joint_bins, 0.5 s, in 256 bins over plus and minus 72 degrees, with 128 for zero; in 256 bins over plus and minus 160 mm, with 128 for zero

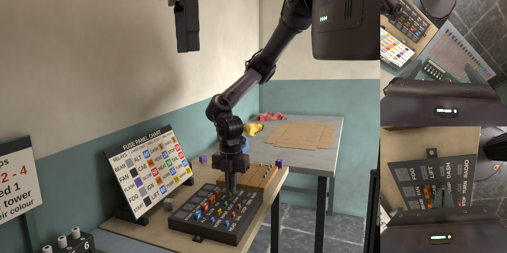R joints 15 44 -52 95 -63 -46 58, 332 -207 67, 0 0 -100, -80 61 0, 4. L joints 132 23 -121 95 -75 37 156, 499 116 515, 0 0 -100, 0 100 0, 110. Torso joints 927. Base. Camera 578 645 498, -14 -96 -24, -99 16 -5

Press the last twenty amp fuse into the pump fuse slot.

128 127 128 126 129 128 127 0 128 128 128 128 128 128 128 255 128 128 128 128
